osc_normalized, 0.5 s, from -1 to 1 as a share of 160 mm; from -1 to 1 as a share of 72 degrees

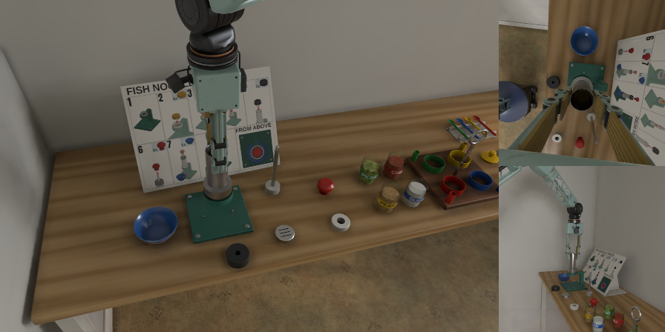R 808 432 240, 0 0 -100, 100 -3 0, 49. Camera 214 533 802, 68 -21 -70, -26 -97 3

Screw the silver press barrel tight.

[-0.001, -0.002, -0.002, -0.001, 0.005, -0.572, 0.59]
